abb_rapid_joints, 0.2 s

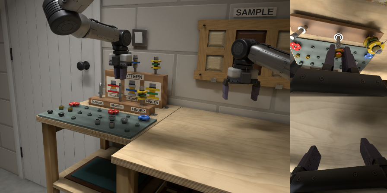R joints -13 8 -32 122 0 -106 32, 250 -99 129, 0 0 -100, 0 -100 0, 94. L joints 20 53 -40 98 53 -82 6, 434 385 155, 0 0 -100, -40 -92 0, 19. Torso joints 774. Base. Camera -631 189 325, 97 7 -24, 8 -100 3
T_ROB_R: MoveAbsJ [-13.5,8.2,-31.6,121.6,-0.2,-105.9,32.5], vmax, fine, tool0;
T_ROB_R: g_MoveTo 94.0;
T_ROB_L: MoveAbsJ [20.1,53.1,-40.4,97.8,53.4,-81.7,6.4], vmax, fine, tool0;
T_ROB_L: g_MoveTo 19.1;
Set_torso [774.1];
Set_base [0.0,0.0,0.0];

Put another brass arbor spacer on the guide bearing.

T_ROB_L: MoveAbsJ [19.7,52.1,-40.9,95.9,52.5,-80.3,5.7], vmax, fine, tool0;
T_ROB_L: g_MoveTo 9.2;
